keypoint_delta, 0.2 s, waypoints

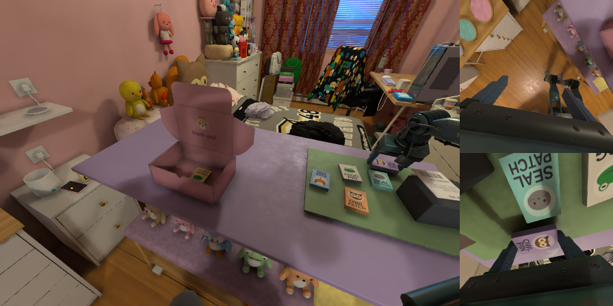R 552 405 490, 15 94 31, -90 0 44, 78. L -474 132 182, 0 100 0, 98 0 21, 110. Base. Head -12 36. Camera 443, 0 59 81, 100 0 0

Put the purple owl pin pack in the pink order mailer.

R494460494491500502509500494 L500500500 B500500500 E500500
